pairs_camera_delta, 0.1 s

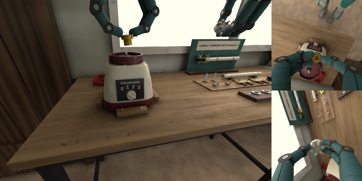R 249 -183 296, 2 32 95, -8 95 -31, 27, tips 0 -23 145, 12 21 145, -12 22 146. L -17 -113 222, 2 89 45, -91 20 -35, 16, tips 0 19 130, 12 -14 130, -12 -16 131. Base. Head 4 27. Camera 206, 0 -89 -45

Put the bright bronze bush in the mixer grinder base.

R: position x=+0 y=+0 z=+0 rotation rx=-0.1 ry=+0.0 rz=+0.0 grip=-15 thumb thumb_x=+0 thumb_y=+23 thumb_z=-9 index index_x=+0 index_y=-19 index_z=-7 middle middle_x=+0 middle_y=-19 middle_z=-7 | L: position x=-7 y=-25 z=+45 rotation rx=+0.0 ry=-2.2 rz=-1.1 grip=-14 thumb thumb_x=+0 thumb_y=-5 thumb_z=-2 index index_x=+0 index_y=+2 index_z=-1 middle middle_x=+0 middle_y=+5 middle_z=-3 | base forward=+0 left=+0 turn_left=+0.0 | head pan=+0.2 tilt=-0.2
